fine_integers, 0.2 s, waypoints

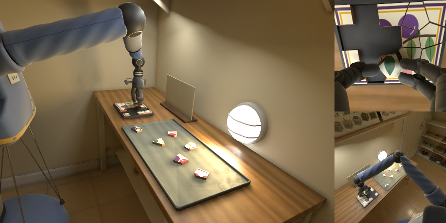R 723 204 53, 0 -1 -100, -7 100 -1, 35, tips 0 -31 159, 15 26 160, -15 27 160. Base. Camera 472 -1061 519, 31 87 -37, 95 -31 7
72342,20425,5280,-1023,31372,-96,3491,0,-3102,15919,1517,2614,16044,-1517,2663,16045,0,0,0

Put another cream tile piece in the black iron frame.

72439,21106,4845,-338,31337,-60,1987,0,-2503,15687,1517,2139,15903,-1517,2184,15922,3,7,2
